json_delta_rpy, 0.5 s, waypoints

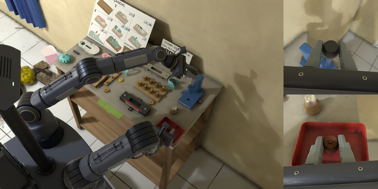R 536 -226 36, 79 21 -57, 26 -97 0, 27. L 744 -158 241, 58 -58 -57, -71 -71 0, 29. Base. Camera -33 -665 1354, 38 43 -82, 76 -65 0

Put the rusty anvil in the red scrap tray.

{"right": {"position": {"x": -0.3, "y": -0.1, "z": 2.5}, "rotation": {"roll": 0.2, "pitch": 0.2, "yaw": 0.0}, "grip": 0.42}, "left": {"position": {"x": 0.1, "y": 0.1, "z": 0.2}, "rotation": {"roll": -0.2, "pitch": -0.2, "yaw": 0.0}, "grip": 0.00}, "base": {"forward": -0.1, "left": -0.1, "turn_left": -0.1}}
